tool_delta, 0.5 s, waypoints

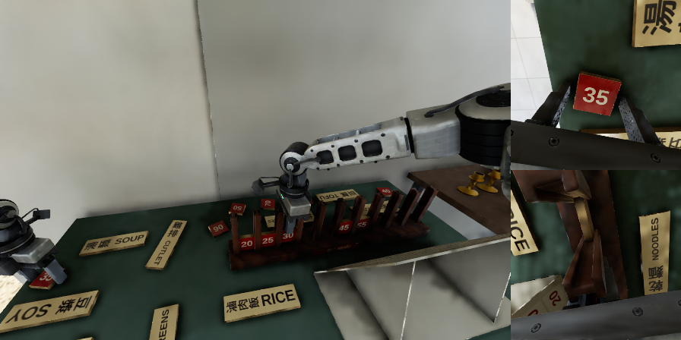R 89 408 379, -1 100 -1, -19 1 98, 9. L -526 485 287, 0 100 0, 100 0 -7, 66. Base. Camera 500, 0 51 86, 100 0 0

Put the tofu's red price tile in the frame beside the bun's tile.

R500500503499500500521 L500500500500500500470 B500500500
